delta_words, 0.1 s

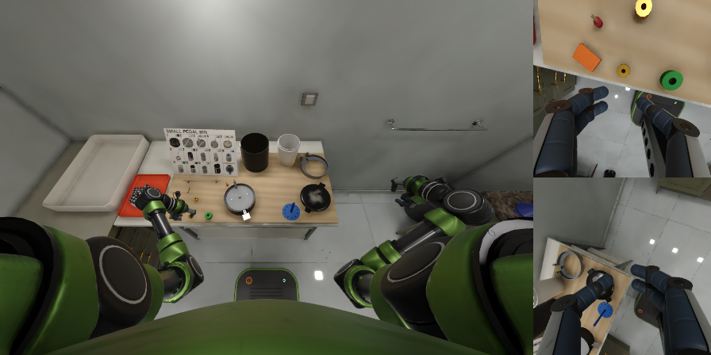R 498 605 302, 15 94 31, 45 22 -87, 24, tips 0 -21 145, 12 20 146, -12 20 146. L -414 874 312, -7 100 1, 99 7 13, 39, tips 0 28 146, 12 -27 147, -12 -27 146. Base. Head 0 58. Camera 1822, 0 85 53, 100 0 0

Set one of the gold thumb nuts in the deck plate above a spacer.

R right 0 open 1t500500500i500500500m500500500 L right 3 down 10 tipnear 1 ccw 7 tipright 1 open 1t500500500i500500500m500500500 B500500500
